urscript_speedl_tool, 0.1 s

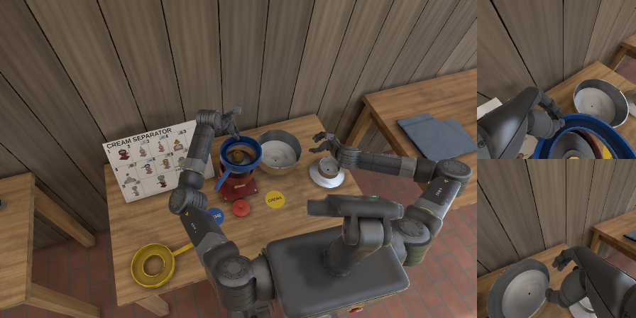R 330 1051 749, -58 76 29, 45 0 89, 44, tips 15 17 124, 24 76 125, 6 76 125, -10 41 66, -21 39 59. L 6 1027 771, 46 87 -19, 4 -23 -97, 0, tips 17 -39 124, 22 -51 125, 6 -50 122, -10 -43 56, -22 -42 51. Base. Camera 2040, 1 84 54, 100 -1 0

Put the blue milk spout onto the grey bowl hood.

speedl(in_tool([0.000, 0.000, 0.000, 0.00, 0.00, 0.00]), a=5) # right
rq_move(138) # right
set_thumb([0.000, 0.000, 0.000]) # right
set_index([0.000, 0.000, 0.000]) # right
set_middle([0.000, 0.000, 0.000]) # right
set_ring([0.000, 0.000, 0.000]) # right
set_little([0.000, 0.000, 0.000]) # right
speedl(in_tool([-0.025, -0.009, 0.004, 0.13, -0.01, 0.17]), a=5) # left
rq_move(255) # left
set_thumb([0.000, 0.000, 0.000]) # left
set_index([0.000, 0.000, 0.000]) # left
set_middle([0.000, 0.000, 0.000]) # left
set_ring([0.000, 0.000, 0.000]) # left
set_little([0.000, 0.000, 0.000]) # left
set_base([0.000, 0.000, 0.00])
